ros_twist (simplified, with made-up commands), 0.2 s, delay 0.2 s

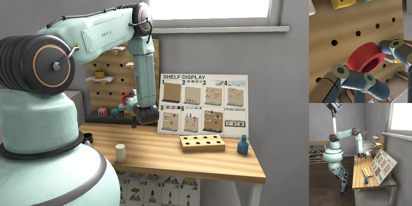R 581 -26 146, 85 52 -10, -31 65 70, 54, tips 0 29 102, 34 18 148, -33 18 148. Base. Camera -424 -311 502, 93 15 -33, 15 -99 -2

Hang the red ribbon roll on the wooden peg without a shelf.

twist: {linear: {x: 0.059, y: -0.062, z: 0.126}, angular: {x: -0.26, y: -1.00, z: -0.05}}
gripper: {position: 0.039}
thumb: {thumb_x: 0.000, thumb_y: 0.000, thumb_z: 0.000}
index: {index_x: 0.000, index_y: 0.000, index_z: 0.000}
middle: {middle_x: 0.000, middle_y: 0.000, middle_z: 0.000}
cmd_vel: {linear: {x: 0.000, y: 0.000}, angular: {z: 0.00}}
